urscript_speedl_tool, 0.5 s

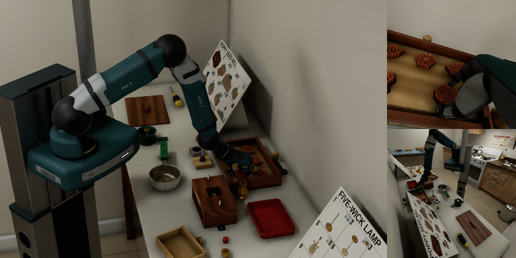R 158 1212 1735, 0 93 37, 100 2 -7, 25, tips 15 19 124, 15 75 126, 7 43 73. Base. Camera 1245, 0 51 86, 100 1 0

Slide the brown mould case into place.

speedl(in_tool([0.018, -0.009, -0.036, 0.01, -0.02, -0.03]), a=5)
rq_move(188)
set_thumb([0.000, 0.000, 0.000])
set_index([0.000, 0.000, 0.000])
set_middle([0.000, 0.000, 0.000])
set_base([0.000, 0.000, 0.000])
